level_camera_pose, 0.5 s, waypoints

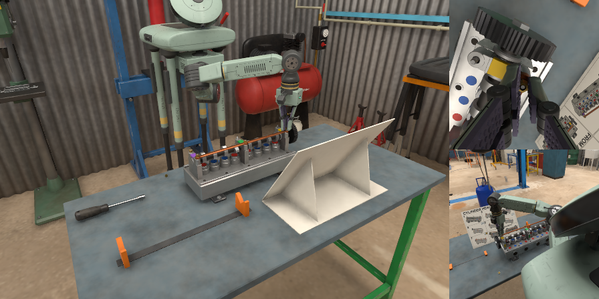R 229 469 1073, 0 100 0, 83 0 -56, 7. Base. Camera 652, -1 47 88, 100 3 0
R557617518500600500583500444007 B500500500

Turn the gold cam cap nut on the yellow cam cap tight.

R557617518500600500551500414007
